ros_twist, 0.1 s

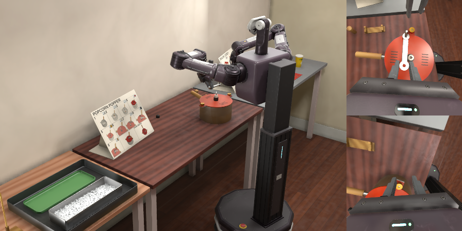R 437 -193 965, 0 0 -100, -87 -49 0, 42. L 456 21 1013, 2 -48 -88, -100 -4 0, 26. Base. Camera -1632 1949 2146, 71 -55 -43, -61 -79 0

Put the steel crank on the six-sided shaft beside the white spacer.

right_twist: {linear: {x: 0.000, y: 0.000, z: 0.000}, angular: {x: 0.00, y: 0.00, z: 0.00}}
right_gripper: {position: 0.042}
left_twist: {linear: {x: -0.064, y: -0.084, z: -0.035}, angular: {x: 0.00, y: 0.00, z: 0.00}}
left_gripper: {position: 0.000}
cmd_vel: {linear: {x: 0.000, y: 0.000}, angular: {z: 0.00}}
